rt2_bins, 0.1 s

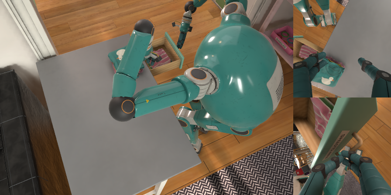R 343 -215 638, -9 59 -80, 12 -79 -60, 0, tips 0 -3 145, 12 5 146, -12 6 146. L 348 225 902, 0 0 -100, 13 99 0, 80, tips 0 49 146, 12 -48 146, -12 -47 147. Base. Camera 36 772 1740, 23 -44 -87, -87 -50 2

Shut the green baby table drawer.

0 129 129 128 128 128 128 255 128 128 128 128 128 128 128 128 128 128 128 128 128 128 128 93 128 128 128 128 128 128 128 128 128 128 128 128
